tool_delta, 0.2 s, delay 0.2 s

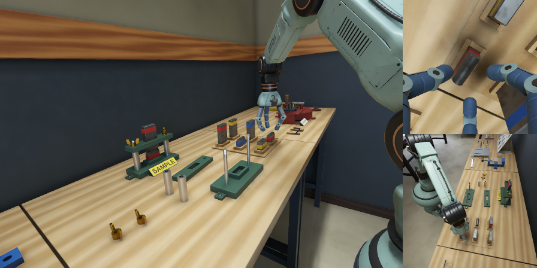R 270 230 820, 0 100 -1, -81 1 59, 46, tips 0 -31 146, 27 15 146, -27 15 146. Base. Camera 1160, -2 28 96, 100 9 0

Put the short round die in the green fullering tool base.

R500500533499501502482t500511500i490494500m510494500 B500500500
